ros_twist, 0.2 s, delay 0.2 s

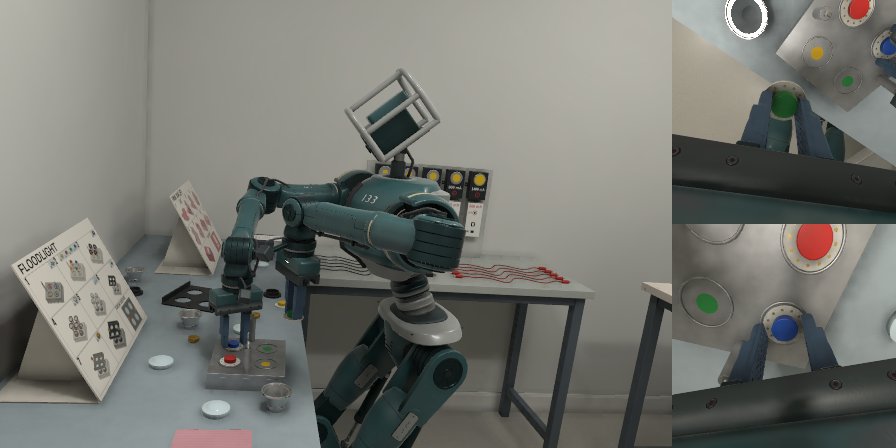R 440 130 54, -1 1 -100, 95 30 0, 35. L 339 259 172, 0 -1 -100, 23 -97 0, 24. Base. Camera 596 1281 574, -30 -93 -20, -95 29 9

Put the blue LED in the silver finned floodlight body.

right_twist: {linear: {x: -0.005, y: -0.020, z: 0.202}, angular: {x: -0.01, y: -0.01, z: -0.05}}
right_gripper: {position: 0.055}
left_twist: {linear: {x: 0.000, y: 0.000, z: 0.000}, angular: {x: 0.00, y: 0.00, z: 0.00}}
left_gripper: {position: 0.015}
cmd_vel: {linear: {x: 0.000, y: 0.000}, angular: {z: 0.00}}
